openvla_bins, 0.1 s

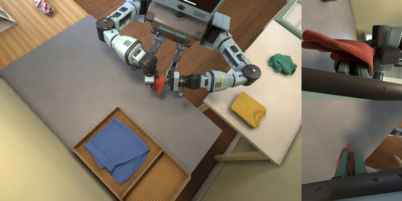R 5 -106 1007, 8 36 93, 3 -93 35, 13. L 37 -108 986, -100 -1 8, -6 -61 -79, 11. Base. Camera 1041, 14 -34 -93

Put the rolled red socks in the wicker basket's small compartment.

128 128 128 128 128 128 16 129 128 128 131 128 128 28 128 128 128
